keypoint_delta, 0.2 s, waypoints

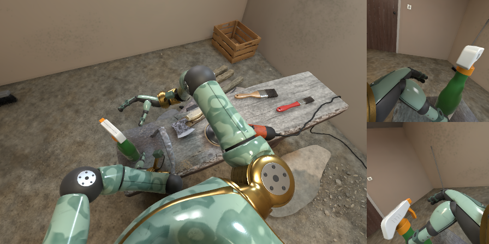R -184 459 306, -60 26 -75, -79 -6 61, 81, tips 13 -10 103, 18 88 105, 4 89 105. L -186 541 172, -39 53 75, 88 -2 47, 81, tips 13 11 103, 18 -89 104, 3 -89 106. Camera 649, 0 85 52, 100 0 0

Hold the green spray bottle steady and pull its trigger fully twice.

R501500501500501501501501501t500500501i500502500m500500500 L502497499500502498500502498t500500501i500500500m500500500
